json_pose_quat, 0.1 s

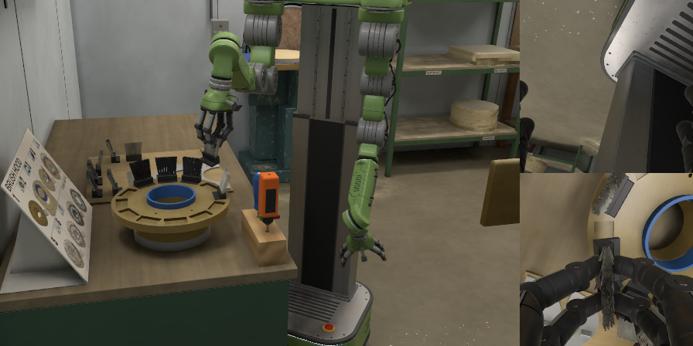R 560 -124 1081, 10 -11 -99, 93 -34 13, 1, tips 19 -8 145, 18 10 145, -18 10 145, -18 -8 146. L 88 215 555, -53 0 -85, 36 -90 -23, 126, tips 18 74 147, 18 -74 147, -18 -74 147, -18 74 147. Base. Camera 1836 622 1577, -84 -39 -37, -43 90 2
{"right": {"position": [0.560, -0.124, 1.081], "rotation": [0.073, 0.819, 0.569, 0.009], "gripper": 0.001, "thumb": [0.019, -0.008, 0.145], "index": [0.018, 0.010, 0.145], "middle": [-0.018, 0.010, 0.145], "ring": [-0.018, -0.008, 0.146]}, "left": {"position": [0.088, 0.215, 0.555], "rotation": [0.063, -0.937, -0.212, 0.270], "gripper": 0.126, "thumb": [0.018, 0.074, 0.147], "index": [0.018, -0.074, 0.147], "middle": [-0.018, -0.074, 0.147], "ring": [-0.018, 0.074, 0.147]}, "base": [0.000, 0.000, 0.000]}

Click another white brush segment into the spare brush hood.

{"right": {"position": [0.561, -0.123, 1.068], "rotation": [0.085, 0.818, 0.568, 0.011], "gripper": 0.000, "thumb": [0.019, 0.019, 0.127], "index": [0.018, -0.030, 0.116], "middle": [-0.018, -0.031, 0.116], "ring": [-0.018, 0.031, 0.117]}, "left": {"position": [0.088, 0.216, 0.555]}}
